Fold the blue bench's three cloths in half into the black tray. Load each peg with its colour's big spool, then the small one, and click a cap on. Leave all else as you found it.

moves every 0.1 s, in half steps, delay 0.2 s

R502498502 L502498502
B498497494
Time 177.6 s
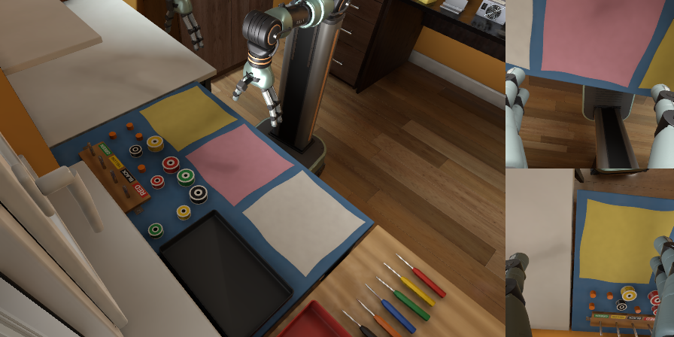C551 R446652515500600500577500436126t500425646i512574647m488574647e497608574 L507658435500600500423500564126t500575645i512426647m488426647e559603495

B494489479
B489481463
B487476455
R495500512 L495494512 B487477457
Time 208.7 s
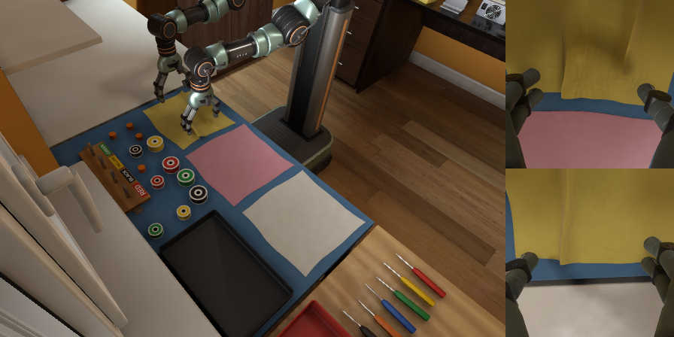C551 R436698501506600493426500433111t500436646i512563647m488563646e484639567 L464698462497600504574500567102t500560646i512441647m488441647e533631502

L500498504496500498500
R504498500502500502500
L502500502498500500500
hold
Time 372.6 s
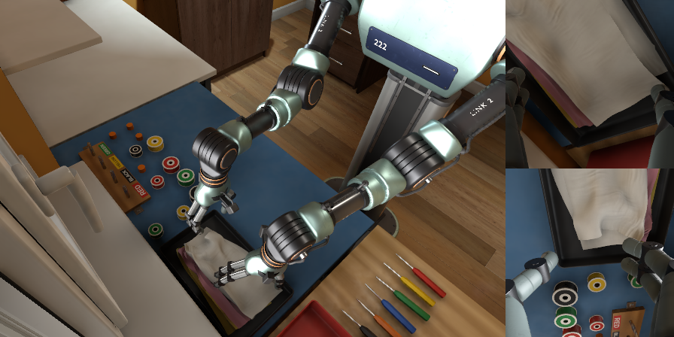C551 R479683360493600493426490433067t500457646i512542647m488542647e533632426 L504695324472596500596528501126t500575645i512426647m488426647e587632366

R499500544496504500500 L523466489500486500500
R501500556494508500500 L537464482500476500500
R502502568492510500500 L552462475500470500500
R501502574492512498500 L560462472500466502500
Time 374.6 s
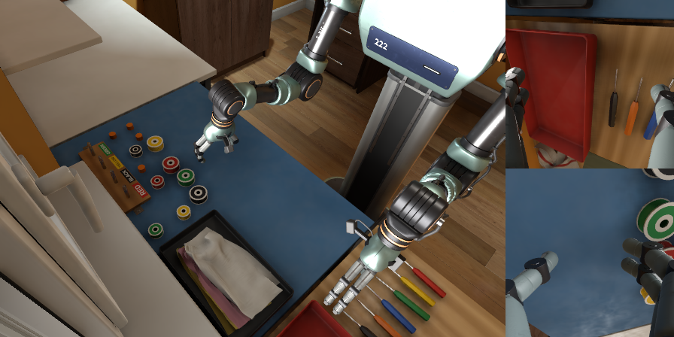C551 R477693422483598511411490455067t500457646i512542647m488542647e543657467 L557675315470591473568541561126t500575645i512426647m488426647e626658378

hold
hold
hold
hold
L500500502
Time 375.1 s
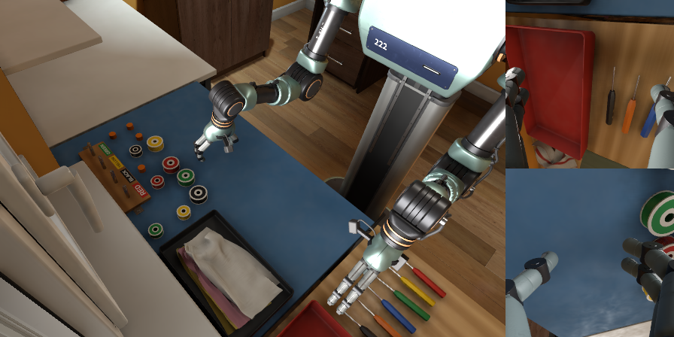C551 R477693423482598513411490456067t500457646i512542647m488542647e544657468 L558675315470591473568540562126t500575645i512426647m488426647e628658378

L500500500
hold
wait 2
R502494500 L502494502
R502482500e500482500 L502482502e498482502
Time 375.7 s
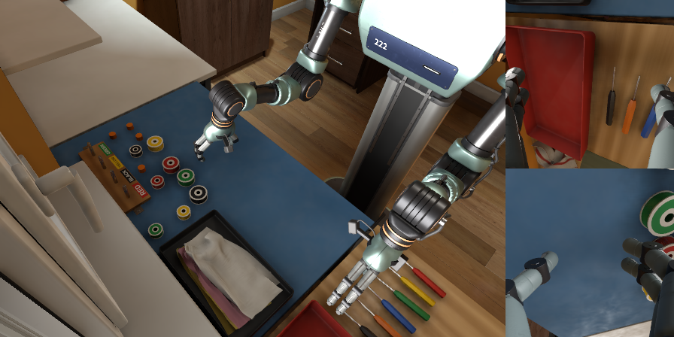C551 R477693423482598513411490456067t500457646i512542647m488542647e544657468 L558675315470592473568540562126t500575645i512426647m488426647e628658378

R502466502e500466500 L500468500e500466502
R502462502e500460502 L502462500e500460500
R502474502e498472500 L502472502e500472500
hold
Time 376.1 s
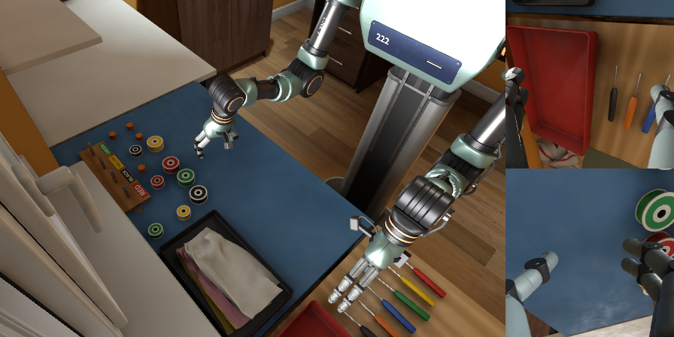C551 R477688423482598513411490456067t500457646i512542647m488542647e544654468 L558670314470591473568540562126t500575645i512426647m488426647e628654378

hold
hold
hold
hold
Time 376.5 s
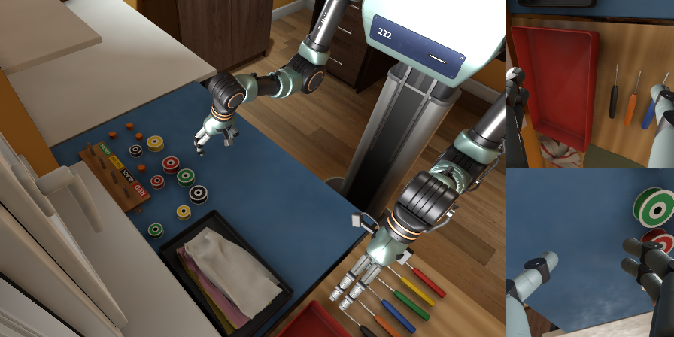C551 R477686423483598513411490456067t500457646i512542647m488542647e544650468 L558668315470592473568540562126t500575645i512426647m488426647e628651378

B500498502
B499491510
B497479523
B496466538
B495453551
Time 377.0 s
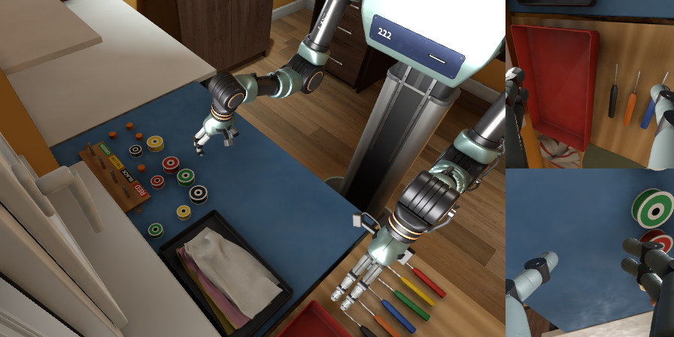C551 R477686422482598513412490454067t500457646i512542647m488542647e543650468 L559668315470591473567540562126t500575645i512426647m488426647e628651379

B495445560
B494440566
R500498500 B495438569
B495439568
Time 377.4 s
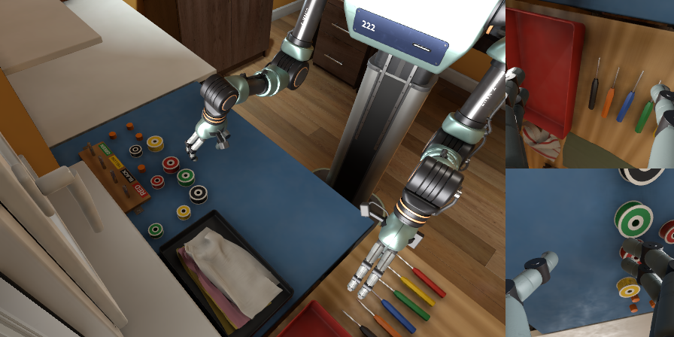C551 R470686418480598510419490442067t500457646i512542647m488542647e529650472 L567668323474591469557540571126t500575645i512426647m488426647e626651396

B495443563
B495450556
B496461544
B497472532
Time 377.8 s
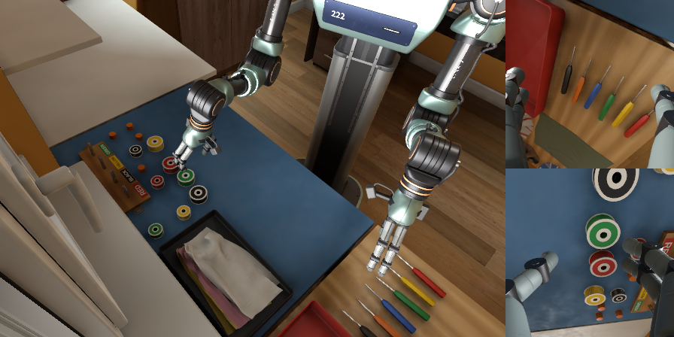C551 R462686409479598506432490427067t500457646i512542647m488542647e509650474 L576668336481592464542540581126t500575645i512426647m488426647e619651419

B498486516
hold
hold
hold
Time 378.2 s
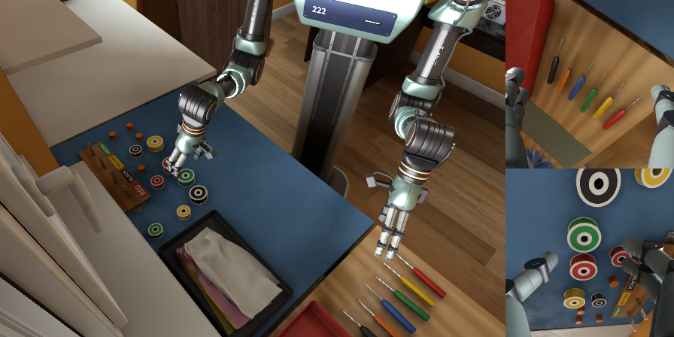C551 R459686405479598504440490421067t500457646i512542647m488542647e500650473 L579668343485591462534540585126t500575645i512426647m488426647e615651430

hold
hold
hold
hold
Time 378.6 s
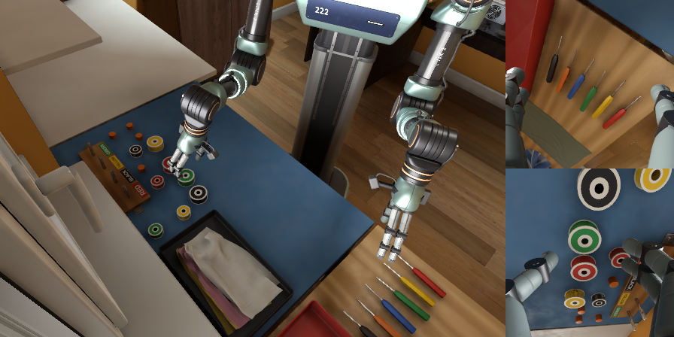C551 R460686404478598504440490421067t500457646i512542647m488542647e500650474 L580668342485591463534540585126t500575645i512426647m488426647e615651430

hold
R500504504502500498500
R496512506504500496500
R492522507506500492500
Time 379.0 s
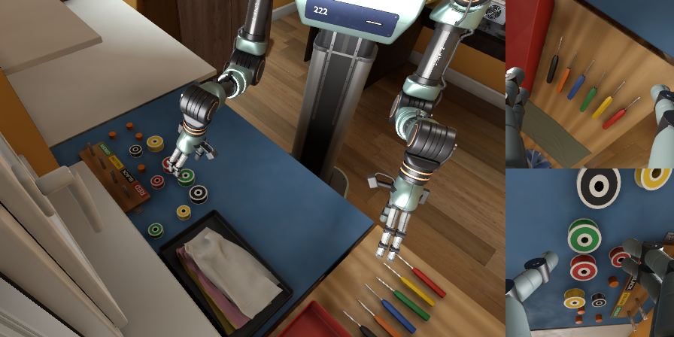C551 R459686405479598504439490421067t500457646i512542647m488542647e500650474 L580668342485592463534540585126t500575645i512426647m488426647e615651430

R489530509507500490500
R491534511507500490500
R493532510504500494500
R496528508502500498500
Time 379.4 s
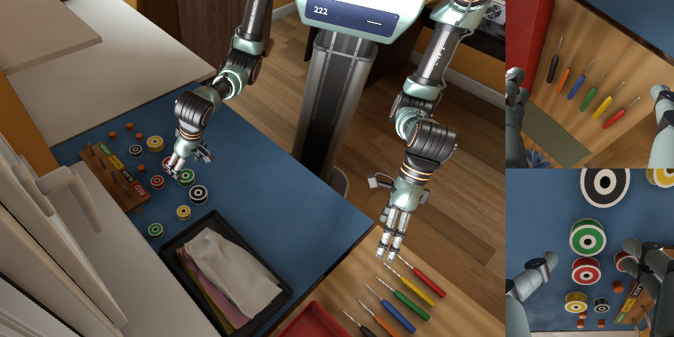C551 R458691406483598508439496421067t500457646i512542647m488542647e496650474 L580668342485592463534540585126t500575645i512426647m488426647e615651430

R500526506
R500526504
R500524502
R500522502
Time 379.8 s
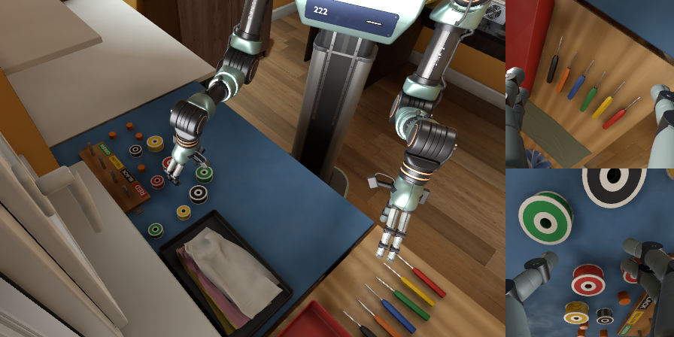C551 R457698407486598511439500421067t500457646i512542647m488542647e495650474 L580668342485591463534540585126t500575645i512426647m488426647e615651430

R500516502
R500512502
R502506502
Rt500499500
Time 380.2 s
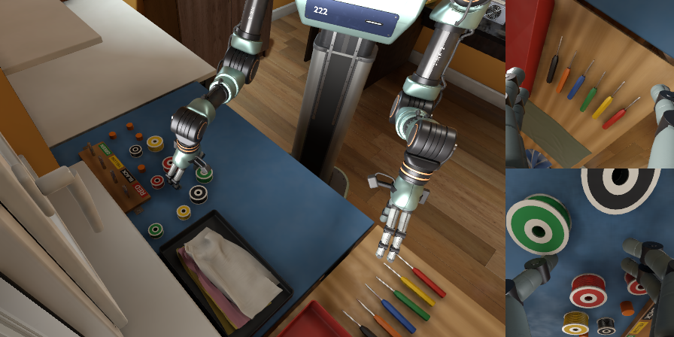C551 R456703408486598511439500421067t500457646i512542647m488542647e495650475 L580668342485592463534540585126t500575645i512426647m488426647e615651430

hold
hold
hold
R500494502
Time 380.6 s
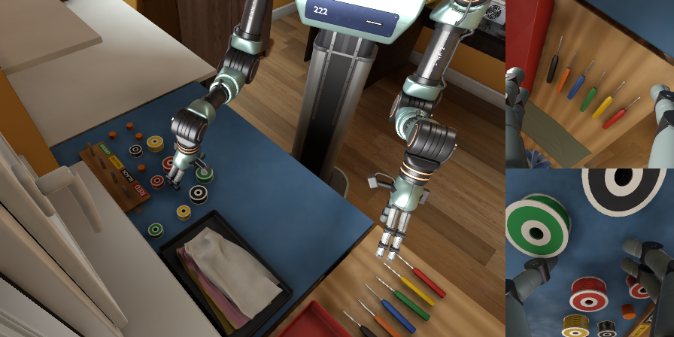C551 R456704408486598511439500421068t500457646i512542647m488542647e495650475 L580668342485592463534540585126t500575645i512426647m488426647e615651430

R500490502
R498480502
R498474502
R498474502
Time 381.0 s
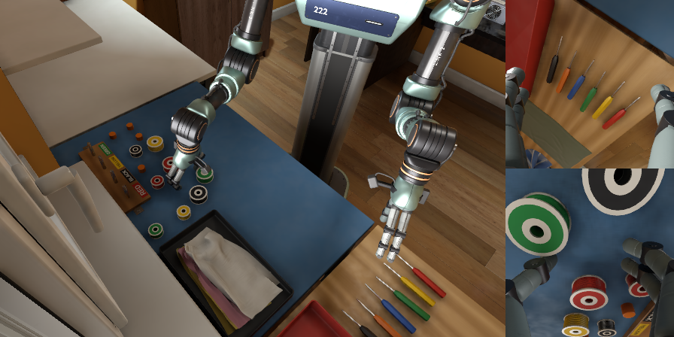C551 R456703408486598511439500421068t500457646i512542647m488542647e495650475 L580668342485592463534540585126t500575645i512426647m488426647e615651430

R500476502
R502482502500498498500
R502484502500494498500
R504486502500486500500
